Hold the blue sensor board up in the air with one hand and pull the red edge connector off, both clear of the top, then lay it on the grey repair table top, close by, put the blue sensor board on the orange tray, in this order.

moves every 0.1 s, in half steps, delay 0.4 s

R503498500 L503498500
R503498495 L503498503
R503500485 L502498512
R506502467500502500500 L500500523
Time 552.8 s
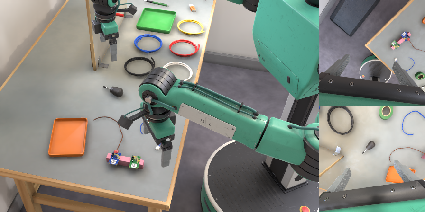C545 R456715534500600500539500408110e500673615 L499708418500600500460500592110e585664383

R508504450500508500500 L496500534500500503500
R509504438502522499500 L495500542496502508500
R511504434500540497500 L495500545494502512500
R513506433500550497500 L492500545494502515500
R513506433500552497460 L492500545494504518460
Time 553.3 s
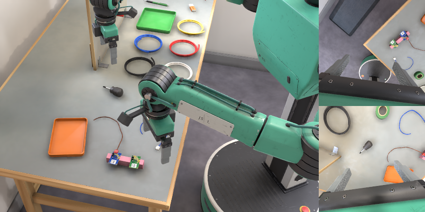C545 R457716527501600500537500407110e498673610 L498708422499600500460500592110e583664384

R510506433499552496460 L492502545494504518460e488496510
R510508433499552496460 L492502545494504515460e489492512
R510510433497552497470 L494500546494504515500
R510512433497552497500 L494502546494504518500
R511512434497554497500 L491502546494502518460
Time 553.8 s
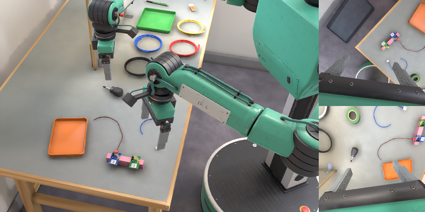C545 R459718508504600500493501400082e494673594 L496709435485599494463500593110e581663386

R511516434497554497500 L494504546495502517460
R510518433497552497500 L494504546495504517474
R508520434497552497500e502508445 L492506545495504517500
R510522436496552498500e503508449 L492506545495504517500
R509526438496552498500 L494506546494504518500
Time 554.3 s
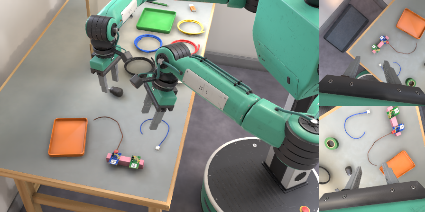C545 R461722490507600496445500417052e492675578 L493710447470595489465500594038e577662390

R508530440497554500500 L494506546494504518500
R506532441496554501500 L492504545495502517500
R508536442494552499500 L492506545495502517500
R507536445494552499500 L494508546495504517500
R507538445496552501500 L494510546495504517500e477506526
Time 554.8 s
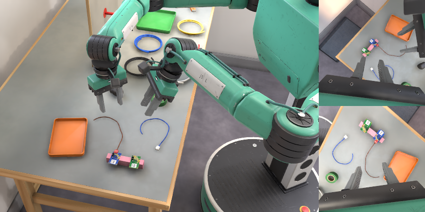C545 R463729472506599490411501454052e493678565 L490712460455588485469500595033e572662394

R505542449496552501500 L494510543495502517500e477504529
R505544452496548501500 L494510543495502517500e475506530
R505544455496542501500 L494512543496504514500
R505544465496530501500 L495512538498502510500
R504538479 L498510530
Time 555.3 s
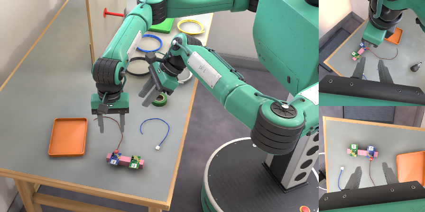C545 R465741456500599485400500503052e496684553 L488715472441579483471500596033e565663401

R502528490 L500506523
R503518497 L500504516
R503508500 L501502507
L503500503
hold
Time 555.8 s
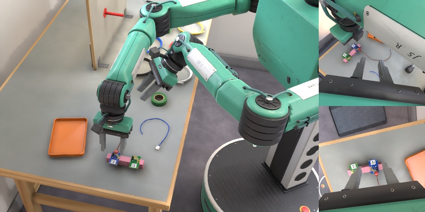C545 R465752448496598483403500525052e498690545 L486718481436574482472500596033e560665408

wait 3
R504498502 L504496502
R504496502
hold
hold
R501500502
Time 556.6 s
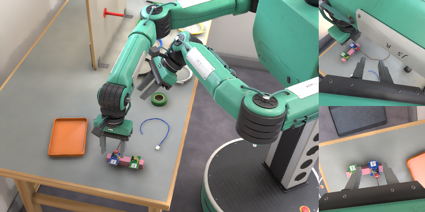C545 R465753448496598483403500524052e498690545 L486719482436574482472500596033e559666409

R501512502
R500526503500502500500
R500536503
R500542503
R500534503
R501524502
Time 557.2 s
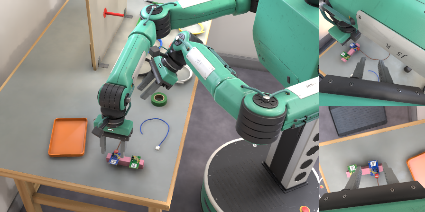C545 R465755448496598483403500524052e499692545 L486718482436574482472500596033e560666409

R503514500
R501506502501500502460
R501500502501500502460
R501496502500500500460
R501496502500500500470
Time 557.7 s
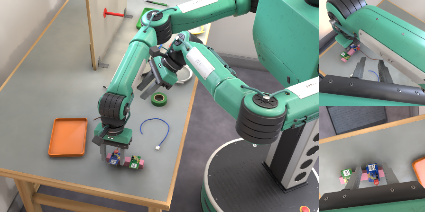C545 R465765448496598483403500525052e500696544 L486718482436574482472500596033e560666409

hold
R503492500
R501484502500502500500 L501498502
R501470504500506500500 L497502500
R501460507502512499500 L493508498
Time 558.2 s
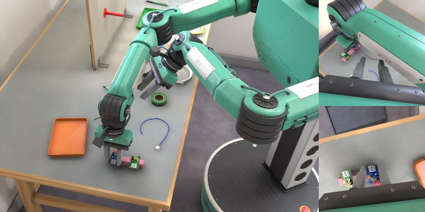C545 R465765448496599484403500525029e500696544 L486718482436574482472500596033e560666409

R497456515506528498500 L486518496
R493456526509544495500 L477526493
R489462537511552494500 L472530491
R487470544511552494500 L474532493498502501500e493516508
R485476548509554492500 L472532491
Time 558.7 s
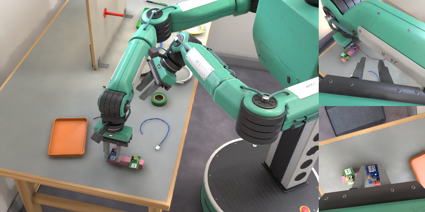C545 R464758450495599485405500532029e499692545 L485720482436574482472500596033e559667409

R486482550508554491500 L474530490
R486486550508552491500 L474532490
R485488548508550491500 L475530492
R488488543505546491500 L479524494
R490488536504538492500 L483518495
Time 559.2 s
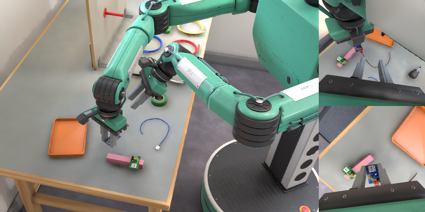C545 R460750460496600496433500574029e497687550 L477729479435574482473500596033e558672410

R494492525502526496500 L490512498
R498496514503516497500 L496506498
L499502498
R501496502
hold
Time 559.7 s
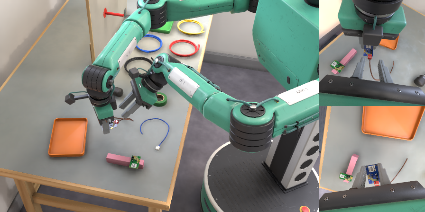C545 R456747472504600501469500595029e495686555 L470736477435574482473500596033e557677412

hold
L497502500502500499500
L490508498
R503500500 L485514497500500497500
L483516495500500497500e493508511
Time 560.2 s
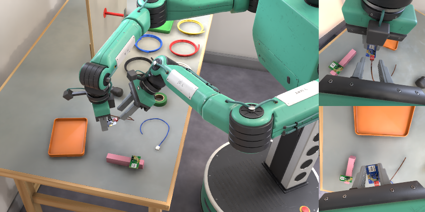C545 R456747473505600502473499596029e495686555 L470737477435574482473500596033e556678412

L487514497502500499500e495504507
L492510499e498506504
Le498510504
L500502500
hold
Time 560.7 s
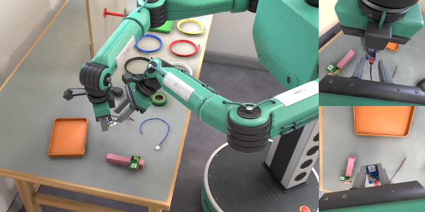C545 R456747473505600502473499596029e495686555 L466741476437575482473500596033e555679413

hold
L503496500500500500468
hold
hold
hold
